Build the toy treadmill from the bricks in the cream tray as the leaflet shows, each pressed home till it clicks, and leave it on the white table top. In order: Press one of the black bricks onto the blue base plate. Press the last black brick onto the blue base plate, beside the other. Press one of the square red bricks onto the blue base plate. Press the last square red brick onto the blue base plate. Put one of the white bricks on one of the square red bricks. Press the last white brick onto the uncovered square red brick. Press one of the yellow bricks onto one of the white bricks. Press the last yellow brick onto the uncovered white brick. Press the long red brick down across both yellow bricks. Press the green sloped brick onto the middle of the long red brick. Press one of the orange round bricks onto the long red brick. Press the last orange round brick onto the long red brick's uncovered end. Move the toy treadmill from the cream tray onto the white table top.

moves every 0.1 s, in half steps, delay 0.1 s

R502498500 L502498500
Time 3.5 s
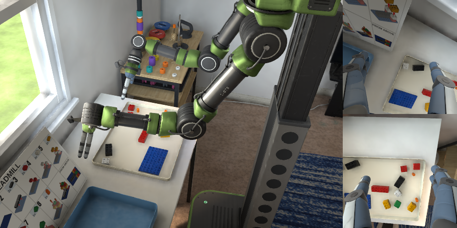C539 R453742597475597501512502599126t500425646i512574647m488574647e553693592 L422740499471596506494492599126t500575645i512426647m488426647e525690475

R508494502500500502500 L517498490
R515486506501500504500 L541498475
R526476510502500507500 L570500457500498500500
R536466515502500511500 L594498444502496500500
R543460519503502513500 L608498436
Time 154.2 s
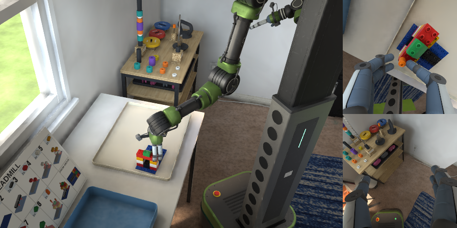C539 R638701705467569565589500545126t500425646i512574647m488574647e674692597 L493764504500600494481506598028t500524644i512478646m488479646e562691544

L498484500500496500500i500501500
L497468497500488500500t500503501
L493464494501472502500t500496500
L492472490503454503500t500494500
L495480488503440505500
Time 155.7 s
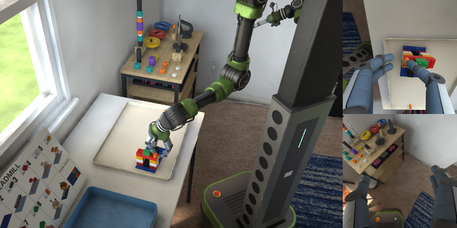C539 R638701706467569565589500545126t500425646i512574647m488574647e674692597 L497758503500600500403500525026t500522645i512479646m488479646e578693557

L506522501
L502522500
L500520498
L502514499500500500500
Lt500502501
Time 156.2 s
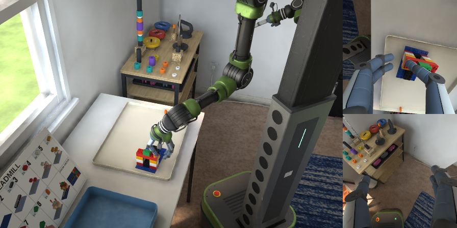C539 R639701706467569565589500545126t500425646i512574647m488574647e674692597 L498761503499600499401499515024t500520644i512479646m488479646e579692558

L504504499
L502494500t500503502
L502482500t500503502
L502474500
L502476499
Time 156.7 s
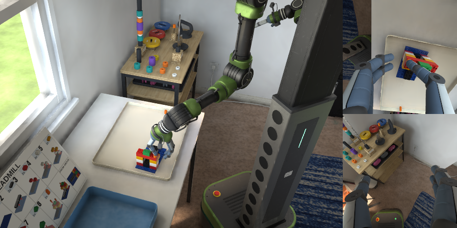C539 R638701705467569565589500545126t500425646i512574647m488574647e674692597 L498759503500600500401500515027t500523646i512479646m488479646e579692558

Lt500499499
hold
hold
hold
hold
hold
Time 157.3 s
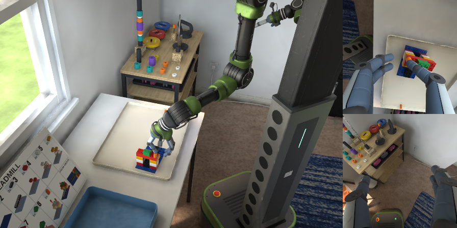C539 R638701706467569565589500545126t500425646i512574647m488574647e674692597 L498757503500600500401500515026t500522645i512479646m488479646e579692558

L500500500
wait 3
L496498501500514500500i500499500
L493498502498532500500
L491498504496550499500
L491498504496560499500
L491498504497566497500
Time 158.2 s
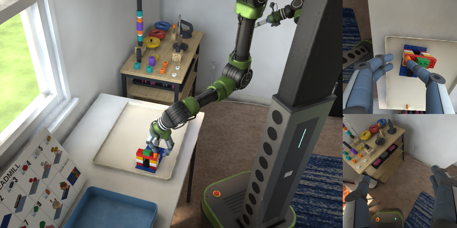C539 R638701706467569565589500545126t500425646i512574647m488574647e674692597 L497757504500600498406501535027t500522645i512478646m488479646e577693556

L491498504497568497500
L493498504497568497500
L493498504497568497500
L493496504497570497500
L492496506497570495500
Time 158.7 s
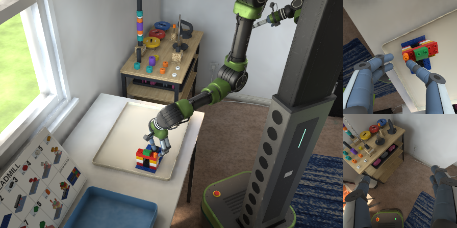C539 R638701706467569565589500545126t500425646i512574647m488574647e674692597 L495757505500600494436504577027t500522645i512478646m488479646e570692550

L490496506495568495500
L490498506496566493500
L493498504498560493500
L493496504497550495500
L495498503499532496500
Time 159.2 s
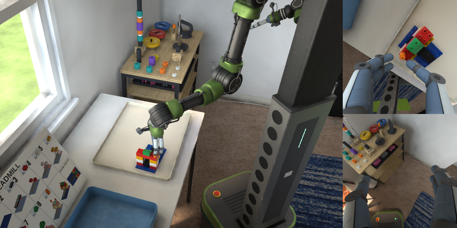C539 R638701706467569565589500545126t500425646i512574647m488574647e674692597 L493756506501600491481509598027t500522645i512478646m488479646e564692546

hold
hold
hold
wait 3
L504498499
hold
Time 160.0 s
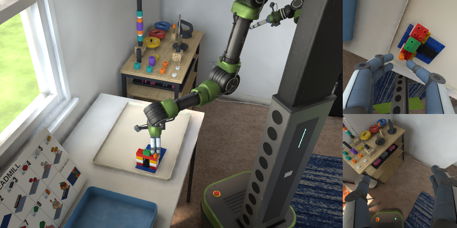C539 R638701706467569565589500545126t500425646i512574647m488574647e674692597 L492756507501600491491510599027t500522645i512478646m488479646e562691545

hold
hold
L501510504506500501500
L501522506512500503500
L501530506514500503500
L501530502510500502500
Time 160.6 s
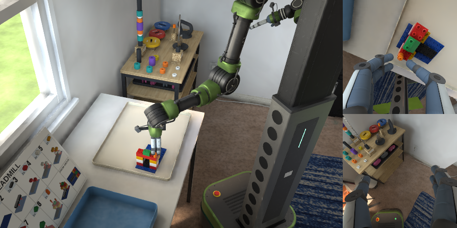C539 R638701706467569565589500545126t500425646i512574647m488574647e674692597 L492758507501600495491505599027t500522645i512478646m488479646e562691544

L502526500
L502520499
L502512499
hold
hold
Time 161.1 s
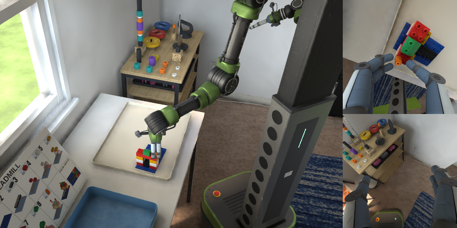C539 R638701706467569565589500545126t500425646i512574647m488574647e674692597 L492763508500600498491502600027t500522645i512478646m488479646e561691543

hold
Lt500496500i500504500m500503500
Lt500495500m500504500
L500500500i500504500
Lt500495500i500504500m500504500
Lt500495500i500504500m500504500
Lt500495500i500504500m500504500
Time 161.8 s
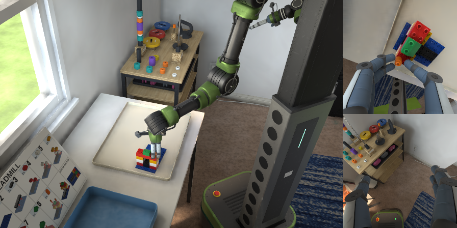C539 R638701706467569565589500545126t500425646i512574647m488574647e674692597 L492764508500600498491502600016t500516645i512483646m488483646e561691543

Lt500495500i500504500m500504500
Lt500495500i500504500m500504500
Lt500495500i500504500m500504500
Lt500501500i500505500m500499500
Lt500497498i500501499m500502499
Lt500494497i500503498m500504498
